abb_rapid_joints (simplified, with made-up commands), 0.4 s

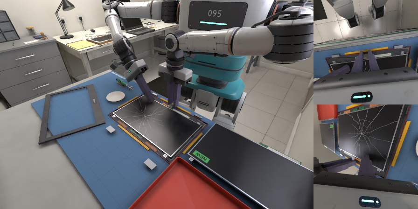R joints 98 76 -122 128 -75 35 -136, 349 -156 32, 11 64 -76, -12 -75 -65, 0. L joints 92 1 -100 104 -91 80 -86, 314 -62 29, 0 0 -100, 16 99 0, 19. Torso joints 352. Base. Camera 801 196 443, -65 -46 -61, -56 83 -2
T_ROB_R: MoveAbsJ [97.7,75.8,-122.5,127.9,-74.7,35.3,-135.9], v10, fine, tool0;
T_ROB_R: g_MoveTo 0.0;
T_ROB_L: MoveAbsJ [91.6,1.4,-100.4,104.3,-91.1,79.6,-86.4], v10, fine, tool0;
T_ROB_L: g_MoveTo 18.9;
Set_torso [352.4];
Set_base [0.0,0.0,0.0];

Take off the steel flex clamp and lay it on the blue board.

T_ROB_R: MoveAbsJ [96.9,74.4,-123.3,127.2,-76.6,34.4,-134.6], v20, fine, tool0;
T_ROB_L: MoveAbsJ [92.1,1.6,-99.7,103.9,-90.2,80.2,-87.1], v20, fine, tool0;
T_ROB_L: g_MoveTo 0.0;
Set_torso [351.3];
